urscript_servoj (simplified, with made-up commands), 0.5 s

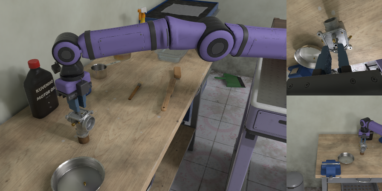R joints 54 75 -8 21 8 84 43, 727 -796 161, 1 0 -100, -99 17 -1, 17. Camera 1234 -332 622, -76 -35 -55, -42 91 -1
servoj([0.9485, 1.3066, -0.1331, 0.3685, 0.1331, 1.4619, 0.7447])
rq_move(209)

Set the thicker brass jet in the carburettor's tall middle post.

servoj([0.8589, 1.2464, -0.0903, 0.4786, 0.0915, 1.4144, 0.4252])
